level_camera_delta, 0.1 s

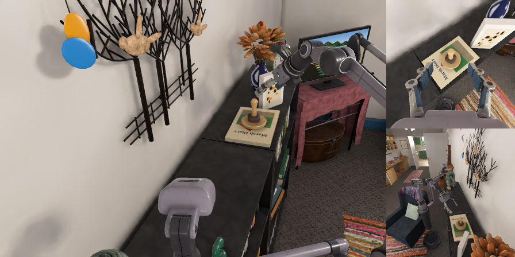R 221 444 896, -33 74 58, 88 1 48, 80. Camera 639, -5 54 84, 100 10 0

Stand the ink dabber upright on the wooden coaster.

done
